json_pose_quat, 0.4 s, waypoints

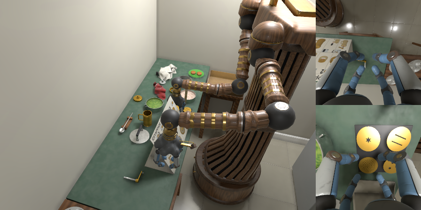R 516 71 40, -1 -1 -100, -65 76 0, 83, tips 0 -51 179, 51 0 179, 0 51 179, -51 0 179. L 499 720 304, 0 0 -100, -64 77 0, 40, tips 0 30 179, 29 0 179, 0 -30 179, -29 0 179. Base. Camera 445 1410 1246, 12 -75 -65, -99 -16 1
{"right": {"position": [0.516, 0.071, 0.040], "rotation": [0.004, 0.348, -0.938, 0.001], "gripper": 0.083, "thumb": [0.000, -0.051, 0.179], "index": [0.051, 0.000, 0.179], "middle": [0.000, 0.051, 0.179], "ring": [-0.051, 0.000, 0.179]}, "left": {"position": [0.499, 0.720, 0.304], "rotation": [0.001, -0.342, 0.940, 0.001], "gripper": 0.040, "thumb": [0.000, 0.030, 0.179], "index": [0.029, 0.000, 0.179], "middle": [0.000, -0.030, 0.179], "ring": [-0.029, 0.000, 0.179]}, "base": [0.000, 0.000, 0.000]}

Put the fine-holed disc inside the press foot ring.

{"right": {"position": [0.516, 0.071, 0.023], "rotation": [0.002, 0.348, -0.937, 0.001]}, "left": {"position": [0.498, 0.720, 0.304], "index": [0.030, 0.000, 0.179], "middle": [0.000, -0.029, 0.179], "ring": [-0.030, 0.000, 0.179]}}
